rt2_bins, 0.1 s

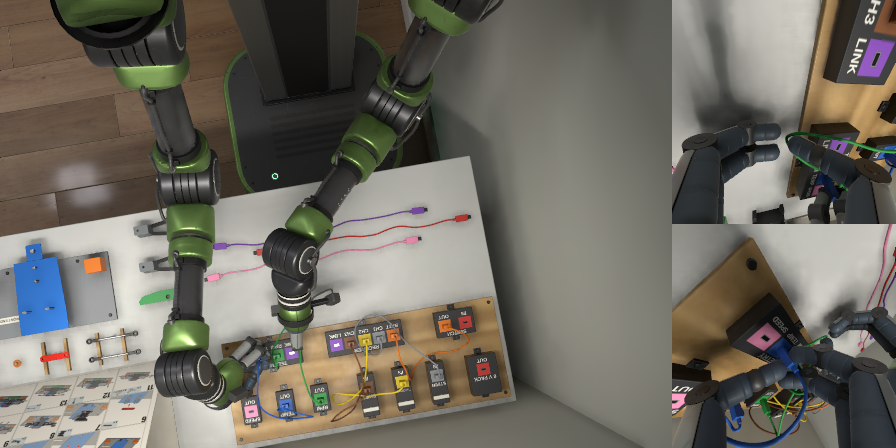R 595 -178 40, -15 60 -78, -82 37 44, 0, tips 0 -6 126, 12 14 132, -12 0 126. L 531 -117 16, 24 -14 -96, 97 0 24, 7, tips 0 13 129, 12 -11 130, -12 -11 130. Base. Camera 461 -22 1401, -7 2 -100, 18 98 0

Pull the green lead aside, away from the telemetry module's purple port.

0 128 128 128 128 128 128 237 128 124 128 128 131 128 128 136 129 128 128 128 128 128 128 208 128 127 129 128 129 129 128 129 129 128 128 128
